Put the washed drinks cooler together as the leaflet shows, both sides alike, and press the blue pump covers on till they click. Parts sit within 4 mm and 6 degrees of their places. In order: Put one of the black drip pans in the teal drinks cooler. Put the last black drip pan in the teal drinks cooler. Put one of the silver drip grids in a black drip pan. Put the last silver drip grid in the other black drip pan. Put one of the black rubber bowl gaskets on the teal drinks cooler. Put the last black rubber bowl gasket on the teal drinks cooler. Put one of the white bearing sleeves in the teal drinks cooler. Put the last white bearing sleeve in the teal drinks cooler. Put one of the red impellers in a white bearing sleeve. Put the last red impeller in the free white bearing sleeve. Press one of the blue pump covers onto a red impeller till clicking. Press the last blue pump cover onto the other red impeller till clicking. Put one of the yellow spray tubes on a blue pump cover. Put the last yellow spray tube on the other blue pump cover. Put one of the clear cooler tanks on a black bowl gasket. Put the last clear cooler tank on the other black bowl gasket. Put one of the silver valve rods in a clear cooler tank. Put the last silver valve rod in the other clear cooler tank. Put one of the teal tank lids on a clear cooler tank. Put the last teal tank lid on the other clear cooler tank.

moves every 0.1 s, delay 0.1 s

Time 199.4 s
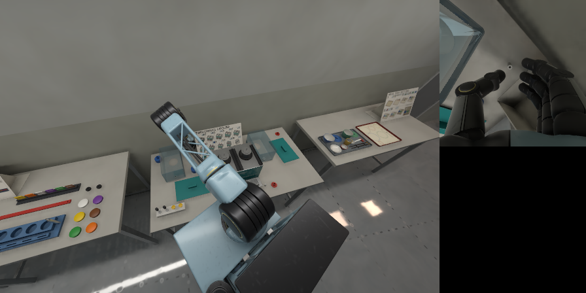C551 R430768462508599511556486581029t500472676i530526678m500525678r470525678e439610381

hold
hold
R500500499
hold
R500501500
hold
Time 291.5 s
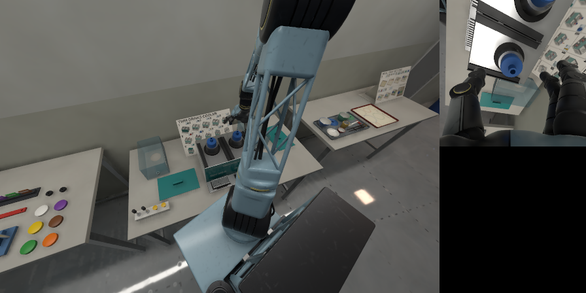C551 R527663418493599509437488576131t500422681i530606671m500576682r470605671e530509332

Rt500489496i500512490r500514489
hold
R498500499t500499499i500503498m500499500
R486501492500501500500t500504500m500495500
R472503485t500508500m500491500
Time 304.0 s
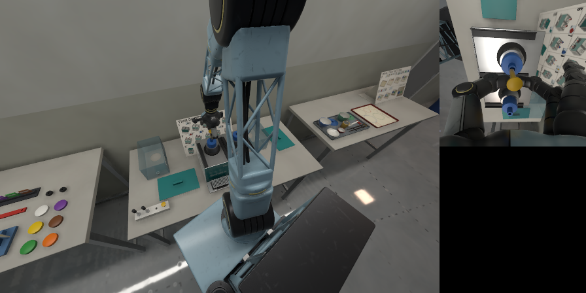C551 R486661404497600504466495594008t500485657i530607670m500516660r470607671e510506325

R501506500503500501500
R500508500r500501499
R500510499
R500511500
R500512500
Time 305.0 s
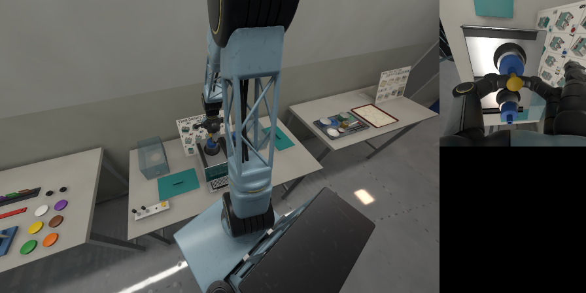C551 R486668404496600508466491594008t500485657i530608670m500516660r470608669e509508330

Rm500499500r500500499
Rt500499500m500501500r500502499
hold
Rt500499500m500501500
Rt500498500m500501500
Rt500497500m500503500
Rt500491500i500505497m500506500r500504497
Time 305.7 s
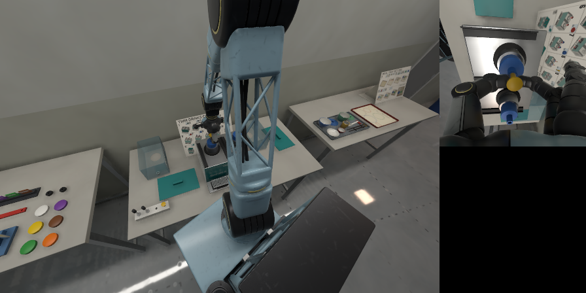C551 R486668404496600508466491594011t500484657i530608670m500518660r470609669e509508330

Rt500489501i500511492m500509500r500510493
Rt500487501i500512491m500511500r500512491
Ri500511491m500507500r500511492
Ri500507494r500507494
Rt500497500i500505496
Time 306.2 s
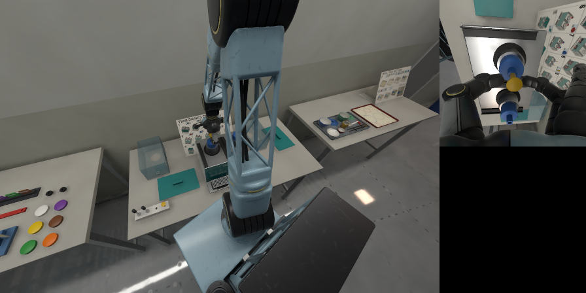C551 R486668404496600508466491594036t500470658i530621660m500529660r470621660e509508330

Rr500502498
hold
Rr500501499
R500498500
R500486500
R498472498
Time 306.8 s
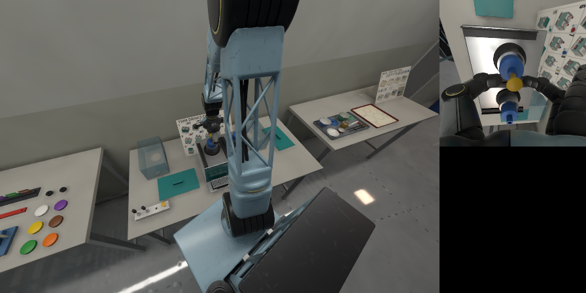C551 R486667404496600508466491594038t500468658i530624657m500529660r470624657e509507328

R487475484
R473489470
R464508462499500499500
R461522458
R461529458498500500500
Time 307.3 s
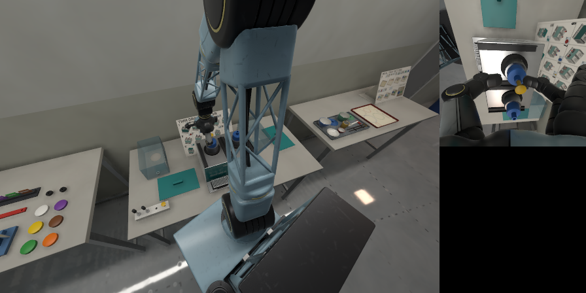C551 R474662391497600508466492594038t500468658i530624657m500529660r470624657e506504318

R461530458
R462530459499500500500
R463530460499500500500
R466528462e471510512
R468526465499500500500e471510509
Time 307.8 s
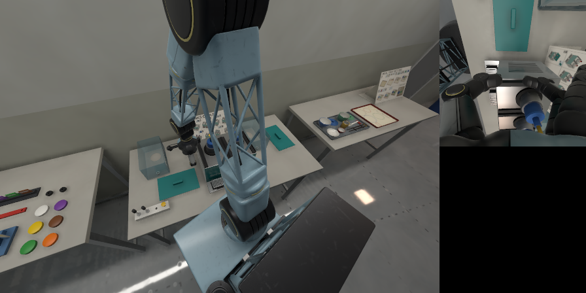C551 R455677371498600506467493594038t500468658i530624657m500529660r470624657e494507322

R470525466e466512505
R470526466e463513502
R469525467499500501500e460514499
R469526467e458516496
R469526466499499500500e457518493
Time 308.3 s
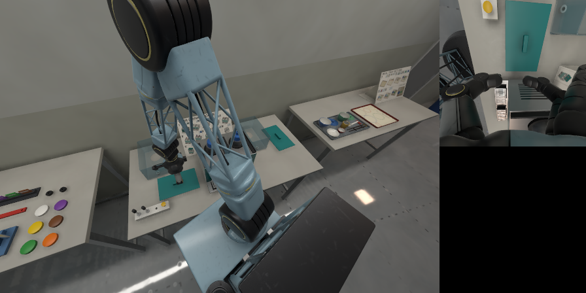C551 R436693351498600505467495594038t500468658i530624657m500529660r470624657e469516323

R468528465e455520489
R466530464499500500500e453523486
R467533463
R468538465
R474540470499500501500
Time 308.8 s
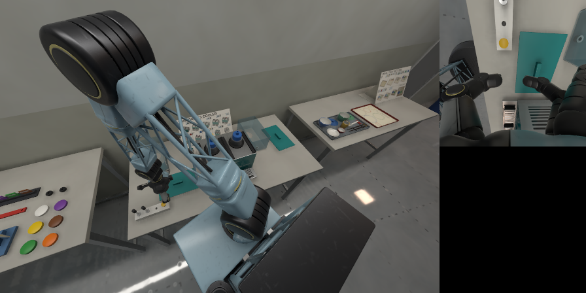C551 R420707333499600504467496594038t500468658i530624657m500529660r470624657e448526317

R483536481
R492526492
R498513498
R500503500
hold
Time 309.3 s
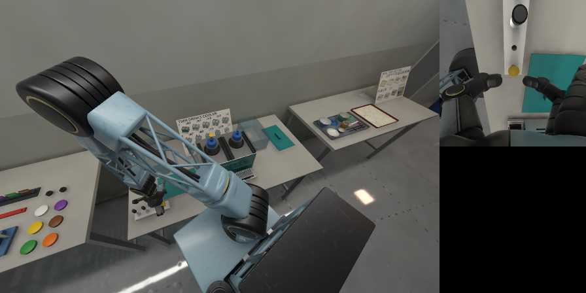C551 R412724324499600503467497594038t500468658i530624657m500529660r470624657e431540313

R501499500500500500500
R500500500
hold
hold
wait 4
R500510502
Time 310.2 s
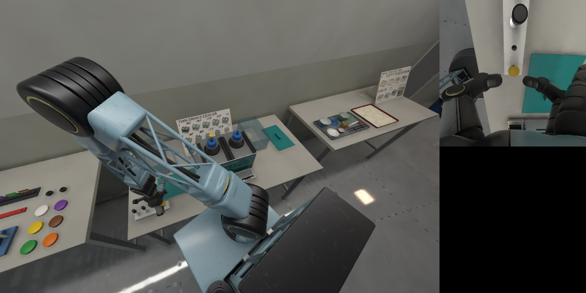C551 R412724324499600503467497594038t500468658i530624657m500529660r470624657e431540313

R500520504
R500525504
R501524502
R501520501
R500516501
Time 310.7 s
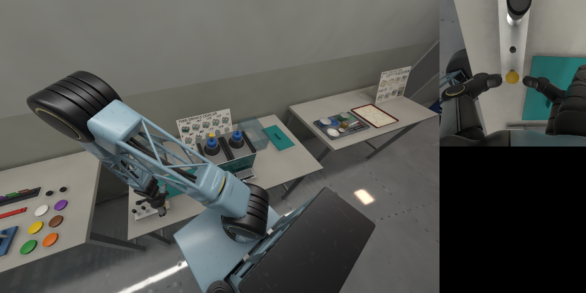C551 R412733325499600503467497594038t500468658i530624657m500529660r470624657e424549316

R500509500
hold
hold
hold
Rt500504500m500496499
Rt500505500m500495499
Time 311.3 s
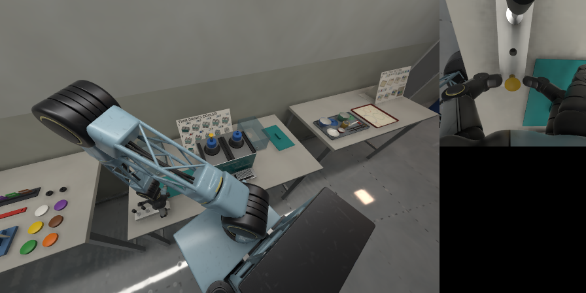C551 R412738325499600503467497594038t500468658i530624657m500529660r470624657e421553317

R500501501m500495500
Rt500504500m500495500
Rm500495500
R500500500m500495500
Rt500503500m500495500
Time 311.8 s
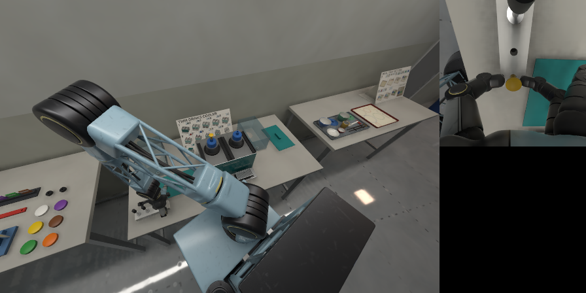C551 R412738326499600503467497594026t500473658i530624657m500523660r470624657e421553317

Rt500504500m500495500
Rt500504500m500495500
Rt500504500m500495500
Rt500504500m500500501
Rt500504500m500501500
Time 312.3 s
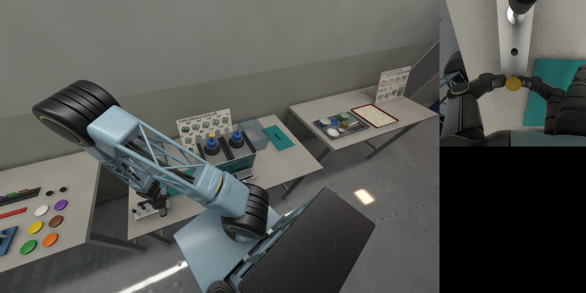C551 R412738326499600503467497594016t500477658i530624657m500516660r470624657e421553317

Rt500504500
Rt500504500
Rt500504500
Rt500504500
Rt500504500
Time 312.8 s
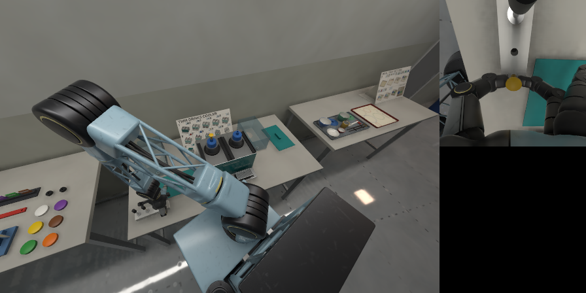C551 R412738325499600503467497594012t500483658i530624657m500517660r470624657e421553317

hold
Rt500499500m500498499
Rt500500499i500498501m500494497r500497503
Rt500501498i500494505m500492496r500493506
Rt500503498i500493506m500492496r500493506
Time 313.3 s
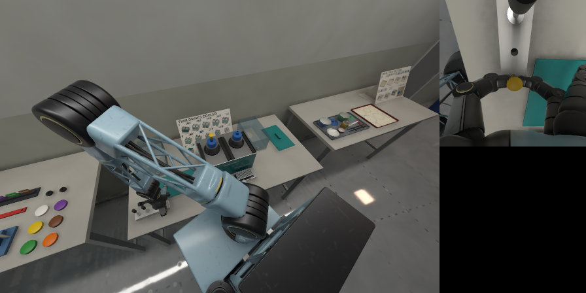C551 R412738326499600503467497594009t500485657i530624658m500517660r470624657e421553317

Ri500492506m500493497r500492506
Rt500502500i500492506m500496499r500492506
R500499500t500501500i500492506m500498500r500492506
R500493500i500492505r500492505
R500485500i500495503
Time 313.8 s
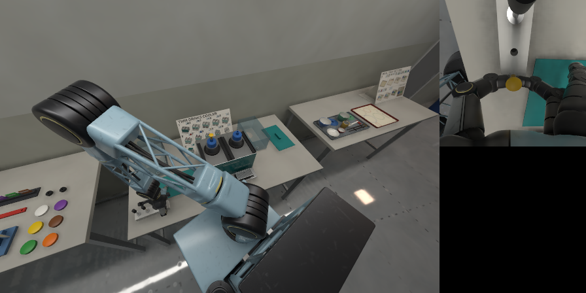C551 R412738326499600503467497594008t500484657i530613667m500515660r470612667e421553317

R500480500i500498501
R500481500i500499500
R501486500
hold
hold
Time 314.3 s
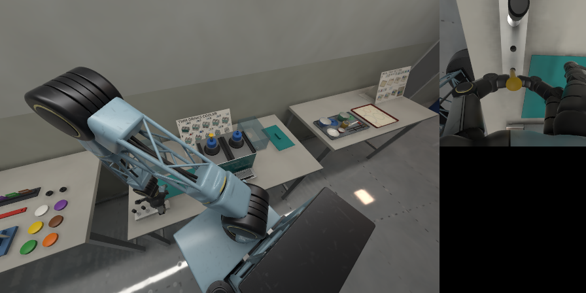C551 R412729326499600503467497594008t500484657i530606670m500516660r470607670e427545315

hold
hold
R509490508
R520480518
R530471526500500501500
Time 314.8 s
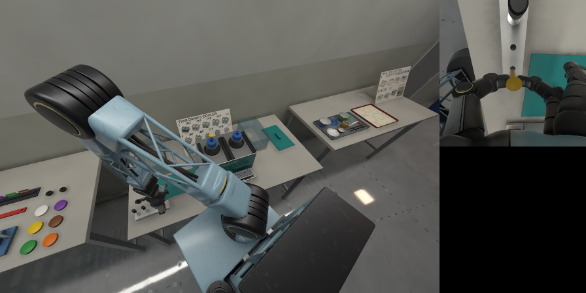C551 R415726328499600503466497594008t500484657i530606670m500516660r470607670e433540318

R535467530t500502499m500496498
R537465532
R538464533t500503499i500499501r500498501
R538464534500500500500i500496503m500495498r500496503
R537464534i500493504m500494497r500493504e552471505
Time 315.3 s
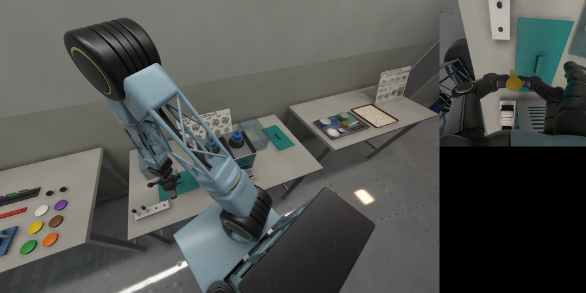C551 R432710343498600503467496594008t500485657i530606670m500515660r470606670e453527327

R537465533t500504498i500492504m500493497r500492504e547474496
R536465532e548476493
R537465532501500500500i500495502r500495502
R536465532m500493497
R535465532
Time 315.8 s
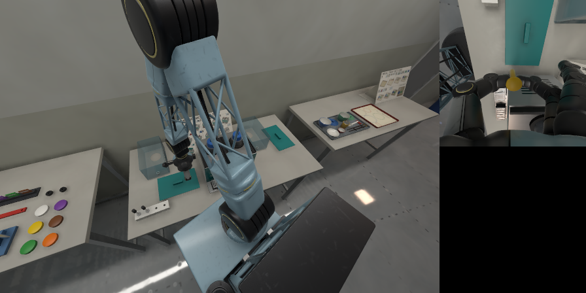C551 R452690360497600504466495594007t500485657i530598675m500515660r470597675e481512327

R536464532
R537464532
R538465533
R540468534
R542471534
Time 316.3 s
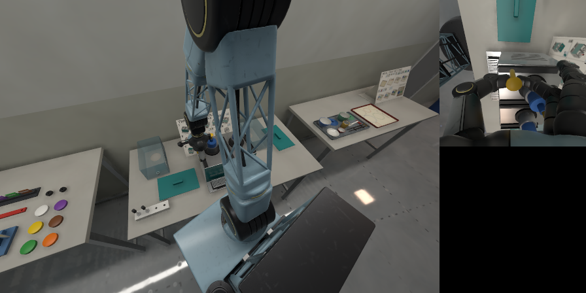C551 R472671378496600504466495594007t500485657i530596675m500515660r470596675e503505318

R544474534
R546478534501500500500
R547482535
R548484535
R548487536
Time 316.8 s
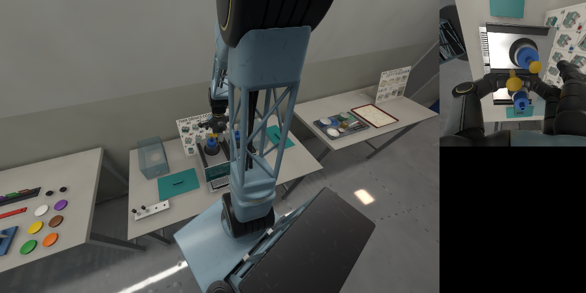C551 R496657396495600505466494594007t500485657i530596675m500515660r470596675e512503315

R548489536
R548497536i500499501m500494497r500499501
R545506534
R532516525m500493497
R518522514
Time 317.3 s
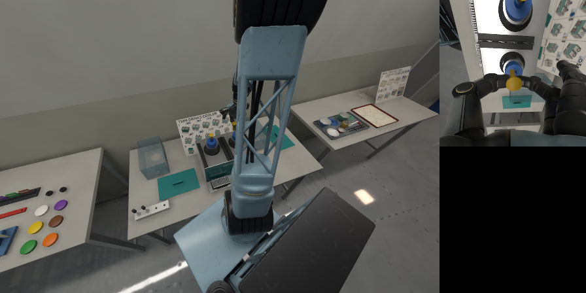C551 R522654415495600504466494594007t500485657i530595676m500515660r470595676e517506327

R507516504
hold
R499500499m500494497
Rt500502499m500497498
Ri500505498m500497499r500505498
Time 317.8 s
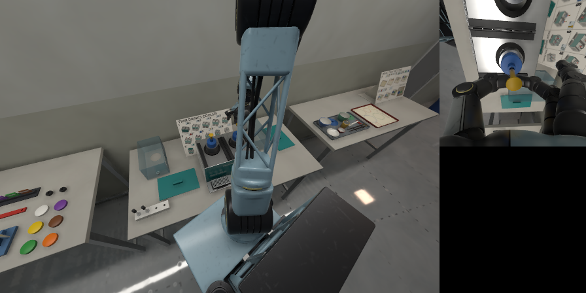C551 R527660419496600505466494594007t500485657i530595676m500515660r470595676e518509334

R500500500i500508496r500508496
Ri500509495r500509495
Ri500507496r500507496
hold
hold
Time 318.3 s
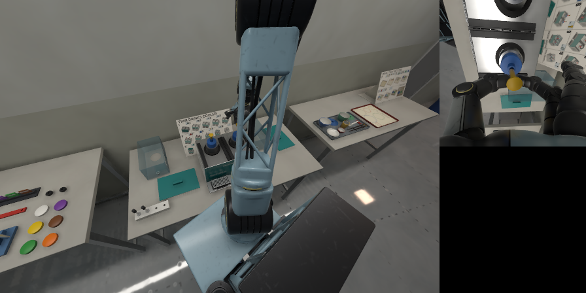C551 R527660419496600505466494594007t500485657i530605671m500516661r470605671e518509334

Ri500502499m500496498r500502499
R500501500501500500500
R501504500503500501500
R501507500504500502500
R501510500
R501512500
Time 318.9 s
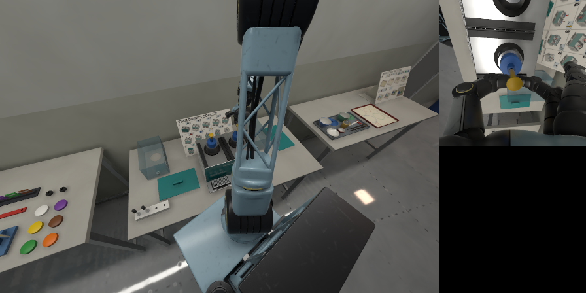C551 R527662419495600508466490594007t500485657i530607670m500515661r470607670e519509334

R500514500
R500513499
hold
R500502500
R499500500t500501500
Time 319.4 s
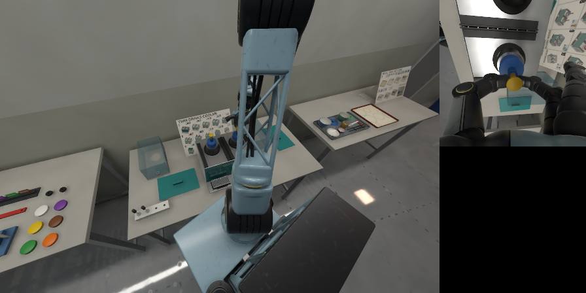C551 R527668418494599509466490594007t500485657i530607670m500515660r470607670e520511338

hold
Rm500498499
Rt500501500m500499500
Rt500499500m500501500
hold
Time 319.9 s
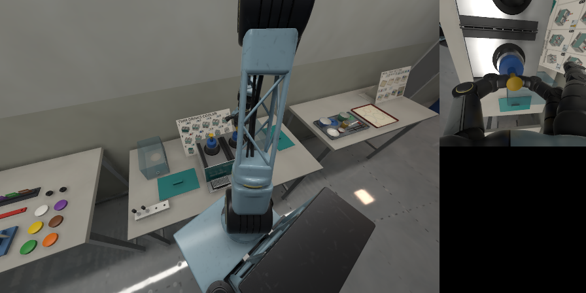C551 R527668419494599509466490594008t500485657i530607670m500516660r470607670e520511338

Rt500498500m500501500
Rm500501500
Rt500496500m500504500
Rt500492500i500507495m500507499r500507495
Rt500489501i500512491m500509500r500512491
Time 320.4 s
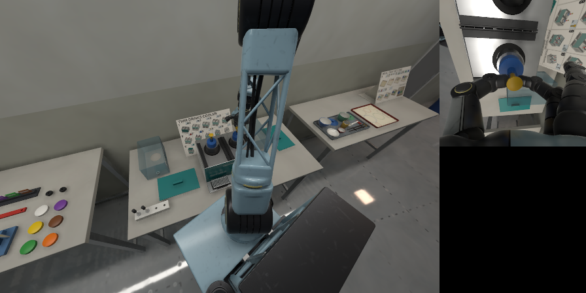C551 R527668419494599509466490594012t500483657i530607670m500518661r470607670e520511338

Rt500488501i500514490m500510500r500514490
Rt500491500i500510492m500507500r500511492
Rt500494501i500507495r500507495
Rt500497500i500504497
Rr500501499
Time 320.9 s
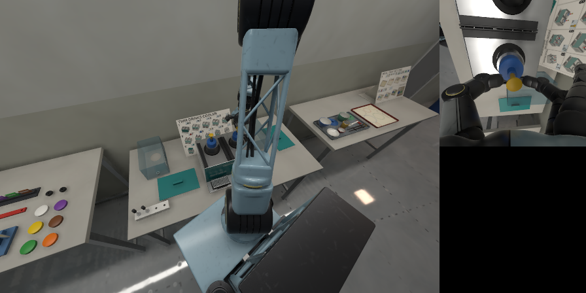C551 R527668419494599509466490594037t500470658i530622659m500529660r470623658e520511338

Rr500502498
hold
R500497500
R500488500r500503497
R500479500i500500499
R500471499
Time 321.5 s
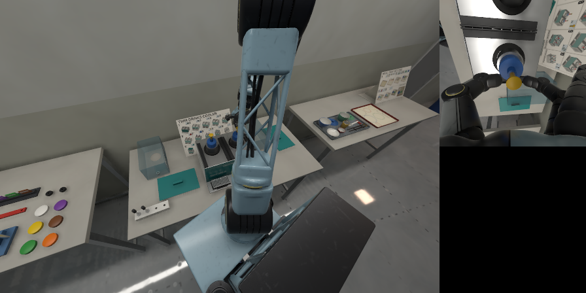C551 R527666419494599509466490594039t500468658i530624657m500530660r470622659e520510336

R500469500i500501499
R501474500i500503497
R501482500i500503497
R500492500i500505496
Ri500503497
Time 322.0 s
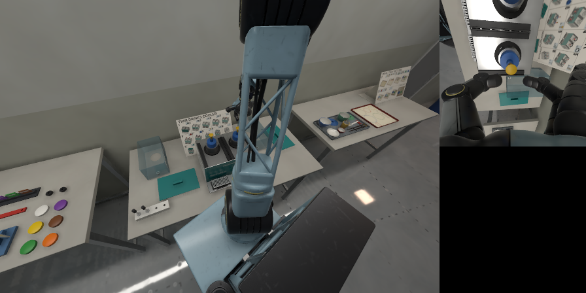C551 R527652419494599509466490594039t500468658i530621660m500530660r470622659e519506326

hold
Ri500504496
Rt500500501i500505496m500501501r500503497
Rt500491510i500499501m500510509r500497503
Rt500470520i500489508m500530518r500486510
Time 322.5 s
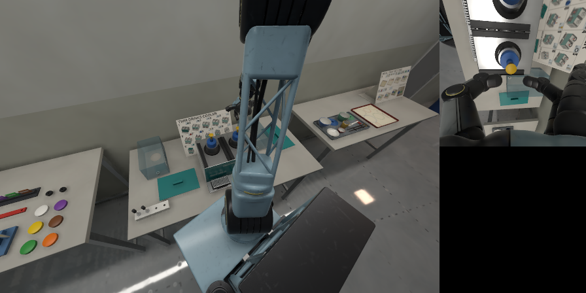C551 R527652419494599509466490594040t500468658i530623659m500530661r470622659e519506326

Rt500455519i500474517m500546518r500475516
Rt500453509i500476514m500548508r500477513
Rt500465500i500480510r500481509
Rm500515498
Rt500491498m500505499
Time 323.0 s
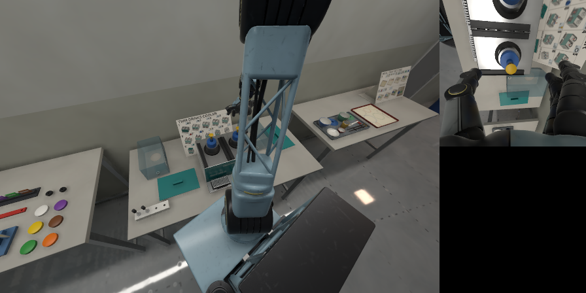C551 R527652419494599509466490594146t500416678i530596676m500586679r470596676e519506326

Rt500497499r500498501
R502501502500502500500t500501500i500496501m500498500r500496501
R508506509500508500500t500505500i500493501m500494500r500493501
R514513517499515499500t500508499i500490500m500491499r500490500
R520518525498521499500t500510499i500490499m500490499r500490499
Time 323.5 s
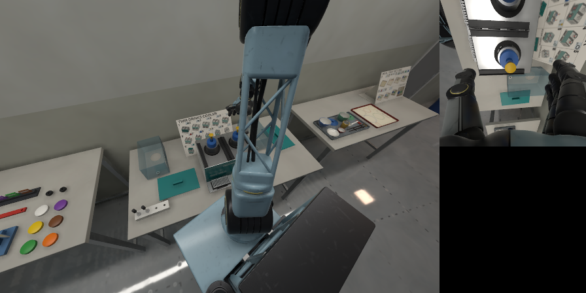C551 R529653420495599509471490595152t500410677i530588678m500588679r470587678e519507328

R524521529499525500500t500509499i500490499m500490499r500490499
R526522529499527500500t500508500i500490500m500490500r500490500
R526523529499528499500t500507500i500490500m500490500r500489500
R525523530499528499500t500507499i500489500m500489500r500489500
R525523530499527500500t500507499i500489500m500489500r500489500
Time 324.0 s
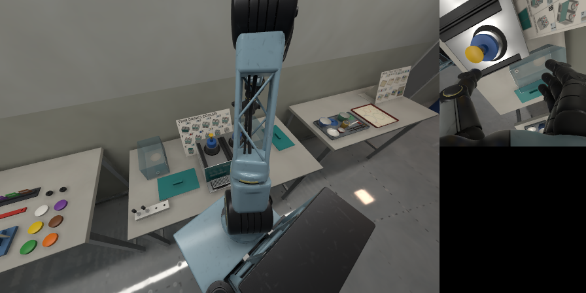C551 R541664435499600506518494598125t500423676i530571678m500571678r470571678e518516348

R526523530499527500500t500507499i500489500m500488500r500489500
R526523530499527500500t500508500i500489500m500489500r500488500
R525524530499527500500t500509500i500488500m500488500r500488500
R525524529499527501500t500510500i500488500m500489500r500488500
R525525529500527501500t500510500i500488500m500488500r500489500
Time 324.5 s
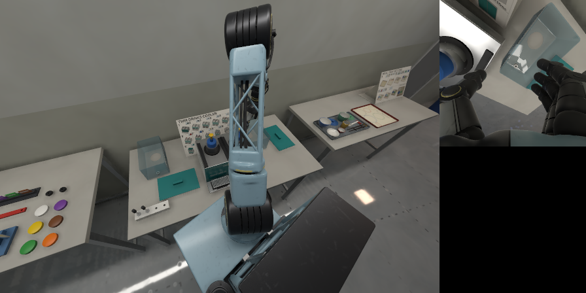C551 R555677451501600502564497577098t500434676i530554678m500554678r470553678e517532370

R525527529500526500500t500510500i500488500m500488500r500488500
R523533527500524501500t500511500i500488500m500488500r500488500
R519537522500520501500t500510500i500488500m500488500r500488500
R513534513500513500500t500511500i500488500m500488500r500488500
R505525506501506500500t500511500i500489500m500489500r500490500
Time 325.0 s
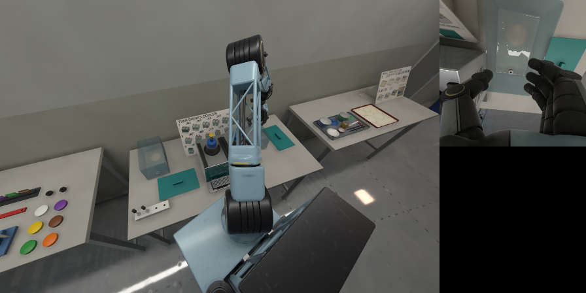C551 R568693465500600499592501539066t500448676i530537678m500537678r470536678e520552388

R501513501t500512500i500495500m500496500r500495500
Rt500512500i500496500m500496500r500496500
Rt500512500r500498500
Rt500512500
Rt500505499i500496500m500497500r500497500
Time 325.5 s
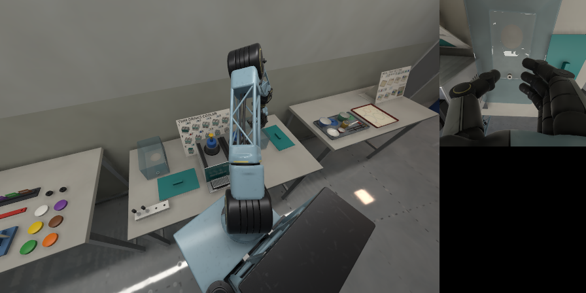C551 R569700467500600500594500534040t500464676i530527678m500527678r470526678e521557391

Rt500501500i500499500m500499500r500500501
Rt500502500r500501500
Rt500505499i500499499m500498499r500498499
Rt500512497i500495499m500495499r500494498
Rt500501500i500501500m500501500r500501500
